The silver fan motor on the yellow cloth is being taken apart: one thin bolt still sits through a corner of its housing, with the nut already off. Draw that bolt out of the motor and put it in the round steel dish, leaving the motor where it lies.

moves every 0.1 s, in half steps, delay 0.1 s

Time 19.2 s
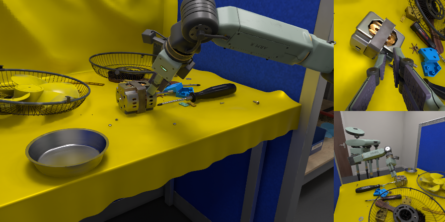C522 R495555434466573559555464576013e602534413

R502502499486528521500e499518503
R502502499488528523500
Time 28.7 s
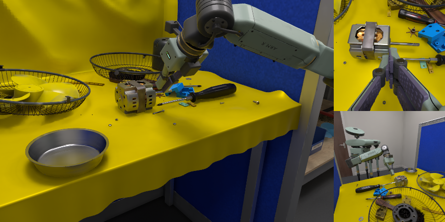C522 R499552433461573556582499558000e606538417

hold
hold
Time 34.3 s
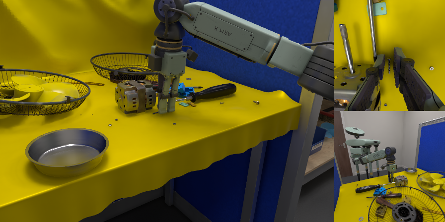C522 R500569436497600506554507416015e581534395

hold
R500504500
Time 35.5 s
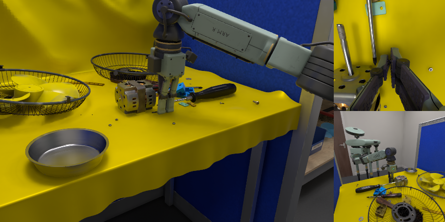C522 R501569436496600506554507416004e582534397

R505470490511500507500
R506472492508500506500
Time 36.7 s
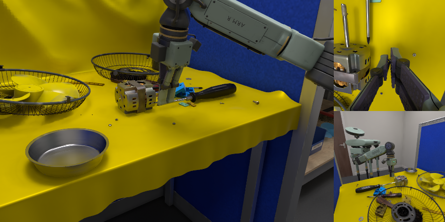C522 R499558424489599512566517427004e588532402

R454480423503468503500
R449484422501468504500
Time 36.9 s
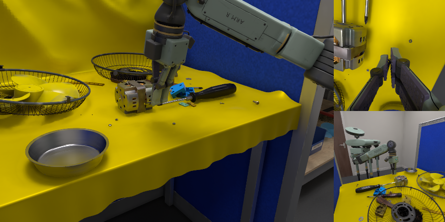C522 R494555415486598512574518435004e585531399

R446490425502466506500
R444492424504466505500
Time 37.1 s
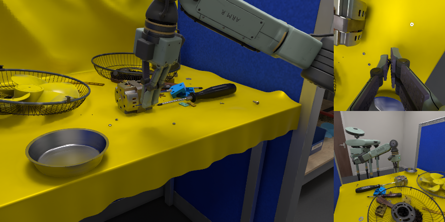C522 R488554407483598511581520445004e581530395

R442494424504468505500
R442498424504466505500
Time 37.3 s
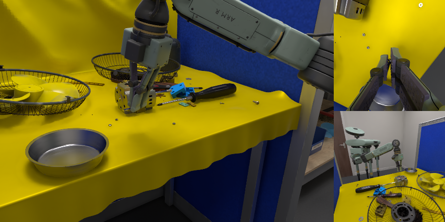C522 R482553399481598510587522455004e577529389

R440502427504466505500
R440506427504468505500
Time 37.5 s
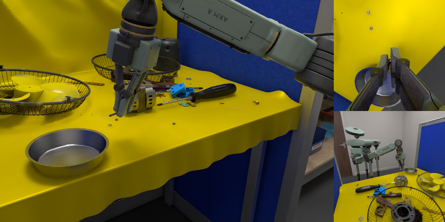C522 R476554392478597509591524467004e573529382

R445508429504470505500
R452510438504472505500
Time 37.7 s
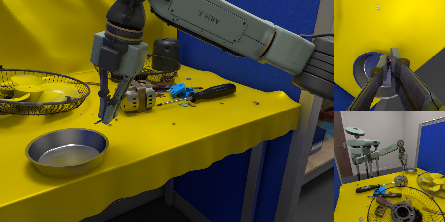C522 R470555384476597507594525478004e569528374

R461512452503478503500
R471514463503482503500
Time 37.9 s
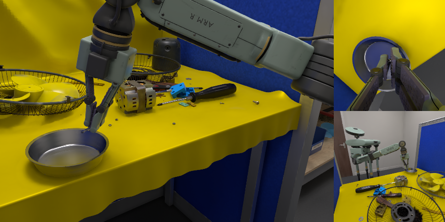C522 R466556378474596506595526486004e566528368

R481510475503488503500
hold
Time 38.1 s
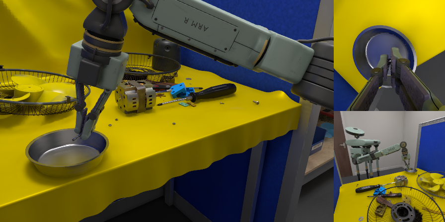C522 R464557376473596506596527491004e565529366

hold
hold
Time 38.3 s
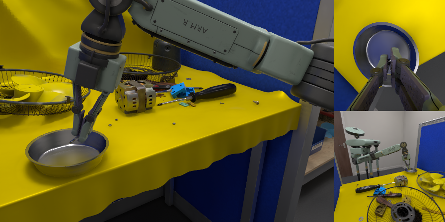C522 R464557375473596506596528492004e565529365

R500502500
R499510496
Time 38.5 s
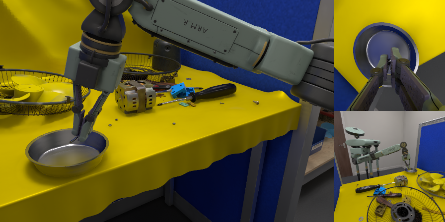C522 R464557375473596506596528491004e565529366

R498528494
R498540494499500498500
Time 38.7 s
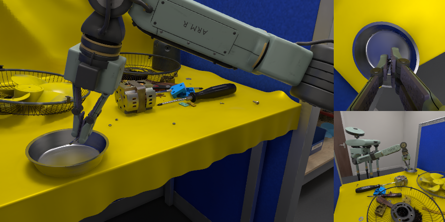C522 R463560375473596506596528491004e566530368

R497542497498500494500
R497532499498500492500
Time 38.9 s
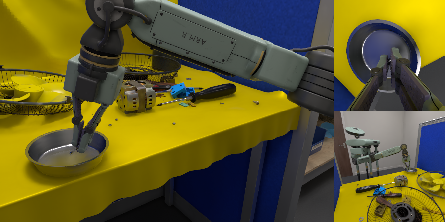C522 R463564374474597505596526491004e565532367

R498524501498500494500
R501514502499500496500
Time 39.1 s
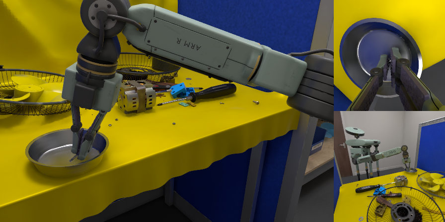C522 R463567374477597504597524491004e564533364

R500508500
R499502498501500497510
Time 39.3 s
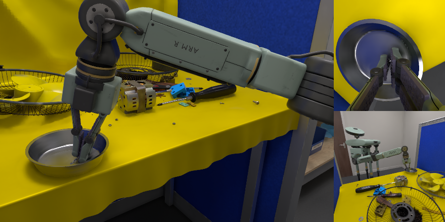C522 R463568374478597504597523491004e563533362

R500500500502500499507
hold
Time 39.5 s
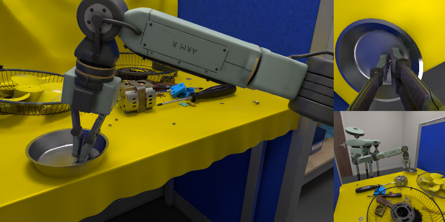C522 R463568374478597505597522491010e563532360

hold
hold
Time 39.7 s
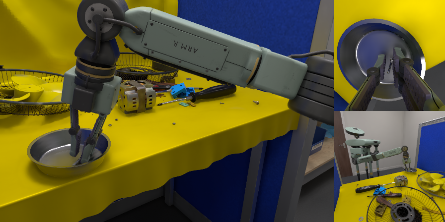C522 R463567374478597505597523491012e563532361

hold
R500496500500500500503
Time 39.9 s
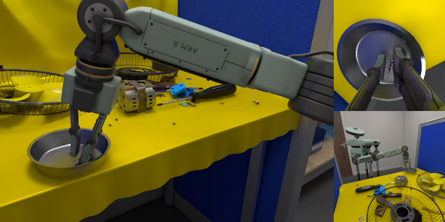C522 R463567374478597505597523491012e563532361

R500486500500500500517
R502472499501500504500
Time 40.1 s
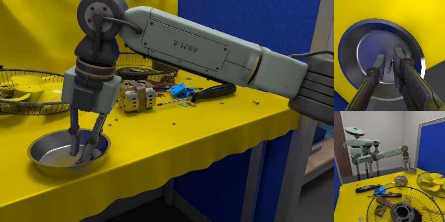C522 R463566374478597504597522491020e563531359

R508460498501500508500
R513456500501500508522
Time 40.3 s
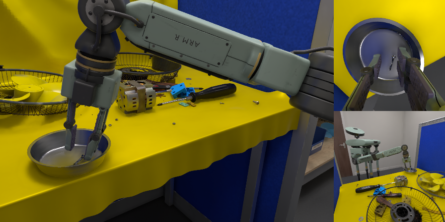C522 R464562374475597505596525491029e565531366

R522440497501500510500e527494565
R534422495502500512527
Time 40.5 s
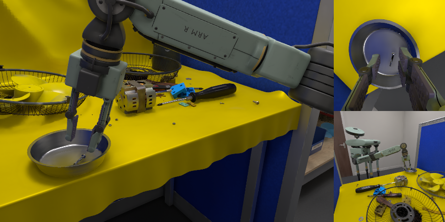C522 R466556373472596506595529492040e567530372

R547418497502500512500
R556422492501500510500
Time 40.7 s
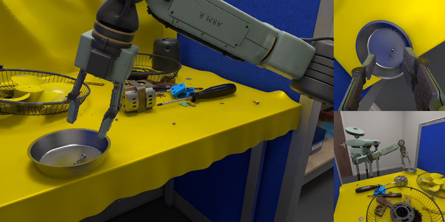C522 R471547373467594507594533492057e572528380

R558440492500500506500
R553456493499500504500
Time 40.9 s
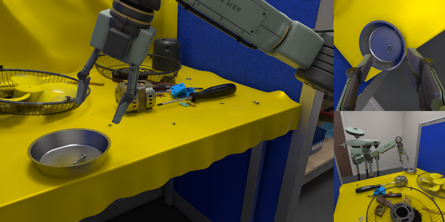C522 R477540372464593507593537492060e576526386

R532478496
R512492498
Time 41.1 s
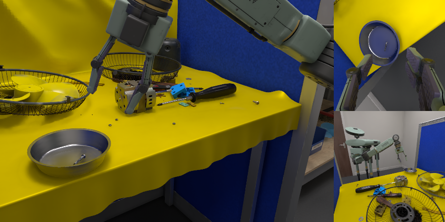C522 R481537372463592507592538492060e579526389

hold
hold
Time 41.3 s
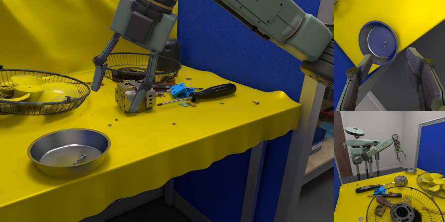C522 R481537372463593507592537492060e579526389

hold
hold
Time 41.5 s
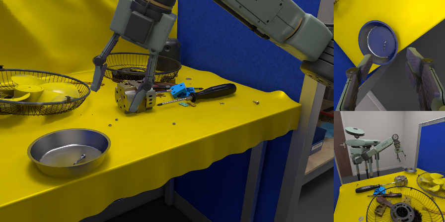C522 R481537372463593507592537492060e579525389

hold
hold
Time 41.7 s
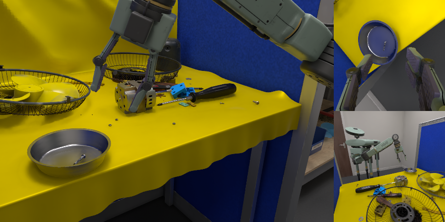C522 R481537372463593507592537492060e579525389

hold
hold
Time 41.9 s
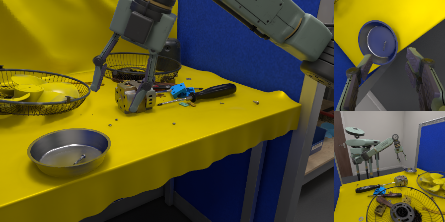C522 R481537372463593507592537492060e579525389

hold
hold
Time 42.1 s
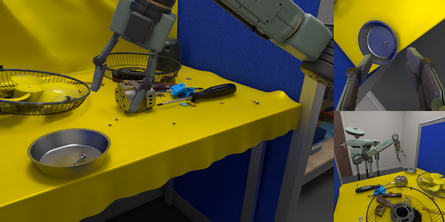C522 R481537372463593507592537492060e579525389

done
